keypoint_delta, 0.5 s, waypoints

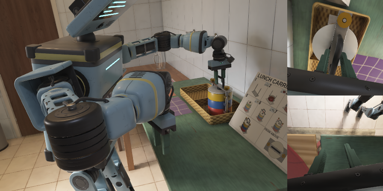R 12 414 618, -1 100 0, -42 0 91, 45. L 372 426 1206, 2 100 -1, -98 2 -19, 26. Base. Camera 1482, -4 36 93, 99 11 0

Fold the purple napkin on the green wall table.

R505506503502500503499499501 L498487500487501499514500504 B500500500
